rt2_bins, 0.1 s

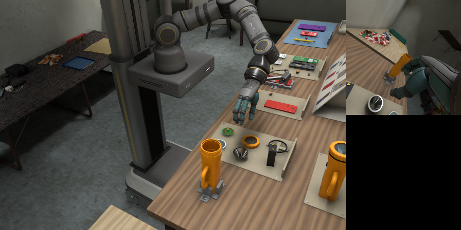R 513 -239 939, 10 -35 -93, -13 -93 33, 50, tips 13 8 105, 18 71 105, 3 71 105. Camera 766 -883 1460, -51 63 -59, 81 58 -8

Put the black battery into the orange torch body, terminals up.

0 135 129 121 137 133 139 96 128 128 128 128 128 128 128 128 128
